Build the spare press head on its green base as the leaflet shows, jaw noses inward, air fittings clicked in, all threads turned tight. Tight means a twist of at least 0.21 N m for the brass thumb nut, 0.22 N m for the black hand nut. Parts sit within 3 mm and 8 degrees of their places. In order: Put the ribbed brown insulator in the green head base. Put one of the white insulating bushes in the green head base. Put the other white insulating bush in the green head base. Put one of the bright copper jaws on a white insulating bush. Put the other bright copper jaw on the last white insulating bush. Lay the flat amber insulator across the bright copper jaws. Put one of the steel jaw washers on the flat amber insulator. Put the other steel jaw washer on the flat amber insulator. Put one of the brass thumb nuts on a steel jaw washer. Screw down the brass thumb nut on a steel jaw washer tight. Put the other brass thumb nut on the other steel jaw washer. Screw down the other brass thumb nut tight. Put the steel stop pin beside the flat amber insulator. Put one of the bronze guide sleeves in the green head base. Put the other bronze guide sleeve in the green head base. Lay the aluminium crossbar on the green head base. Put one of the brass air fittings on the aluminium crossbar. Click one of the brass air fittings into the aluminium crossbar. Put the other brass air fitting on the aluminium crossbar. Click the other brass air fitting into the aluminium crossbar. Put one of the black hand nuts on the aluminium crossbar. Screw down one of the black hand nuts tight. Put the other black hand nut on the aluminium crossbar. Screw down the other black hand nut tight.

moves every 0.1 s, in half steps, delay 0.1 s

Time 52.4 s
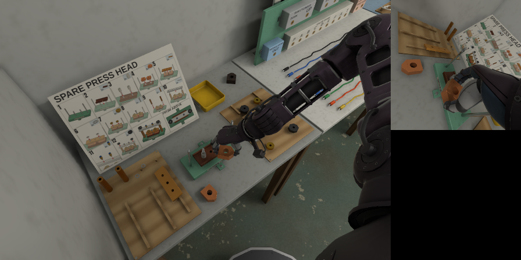C554 R512664343501600500402501521043t513511605i520567605m506567606r492535547l482535542e585578353

R465478508500452503500
R465478508500454503500
R465478508500450500500
R462478508500446500500
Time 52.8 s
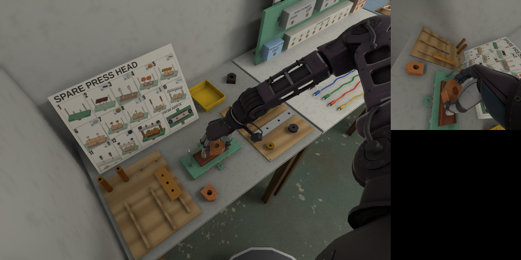C554 R505660346500600500401500487043t513511605i520567605m506567606r492535547l482535542e583579354

R462486505500444500500
R463498503500446500500
R472524503500460500500
R484548500500478500500
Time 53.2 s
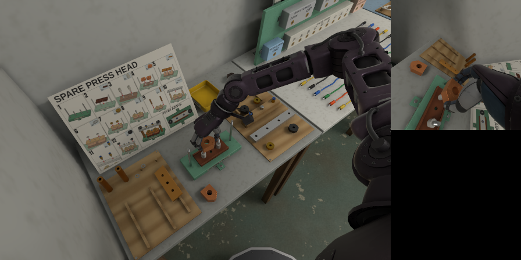C554 R497658348500600500413500451043t513511605i520567605m506567606r492535547l482535542e576586355

R496558499500490500500
R500548497e484526494
R501528498e491510498
R500510497
